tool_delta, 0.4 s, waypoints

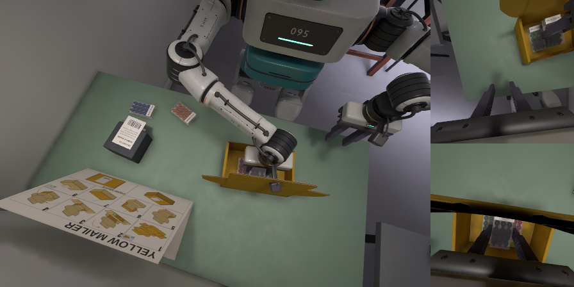R 146 702 157, 0 100 1, -99 0 15, 55. L 386 609 234, 0 100 0, -96 0 29, 42. Base. Camera 1501, 0 94 34, 100 0 0

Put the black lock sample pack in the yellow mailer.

R500500522500500500514 L500500500500500500500 B500500500
